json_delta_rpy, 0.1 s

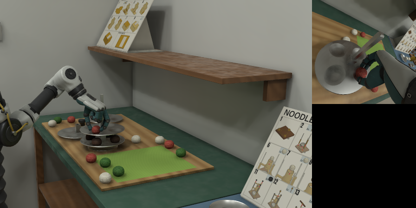R 422 -318 108, 0 0 -100, 42 -91 0, 28, tips 15 24 125, 24 67 125, 6 68 125, -10 42 58, -22 41 52. Base. Camera -818 -1224 540, 86 45 -22, 47 -89 1

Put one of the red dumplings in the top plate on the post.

{"arm": {"grip": 0.14, "thumb": {"thumb_x": -0.6, "thumb_y": -1.3, "thumb_z": 0.6}}}
